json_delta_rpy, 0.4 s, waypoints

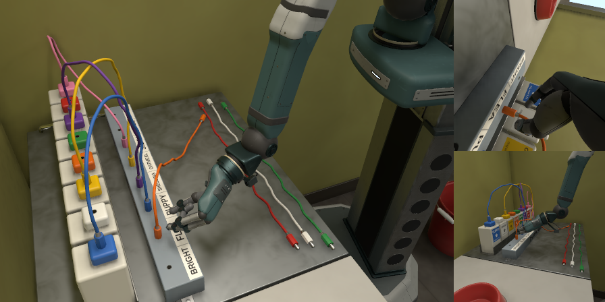R 649 311 101, 85 -16 -50, 19 98 2, 15, tips 15 26 125, 15 68 125, 6 43 74. Base. Camera 636 862 726, -13 -76 -64, -99 16 1

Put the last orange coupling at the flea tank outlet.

{"arm": {"position": {"x": -61.8, "y": -132.0, "z": 14.2}, "rotation": {"roll": 10.1, "pitch": 16.7, "yaw": -17.2}, "grip": 0.15, "thumb": {"thumb_x": 0.1, "thumb_y": 0.4, "thumb_z": -0.1}, "index": {"index_x": 0.0, "index_y": -0.5, "index_z": 0.0}, "middle": {"middle_x": -0.1, "middle_y": 0.0, "middle_z": 0.1}}, "base": {"forward": 0.2, "left": 0.0, "turn_left": 0.0}}
